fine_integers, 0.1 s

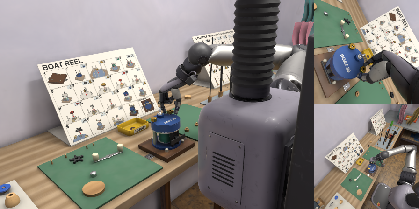R 399 -164 110, -2 -1 -100, 92 38 -2, 13, tips 13 21 105, 13 57 106, 6 36 62, -8 34 55. Base. Camera -158 409 429, 69 -64 -35, -69 -72 -5
39888,-16366,11028,-17404,-26030,209,1339,1290,2071,10489,1307,5746,10573,557,3593,6176,-810,3390,5543,0,0,0

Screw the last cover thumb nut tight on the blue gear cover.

40041,-16333,11081,-9452,-29946,123,1299,1306,2077,10492,1306,5695,10569,557,3693,6276,-809,3392,5571,-2,-5,-4
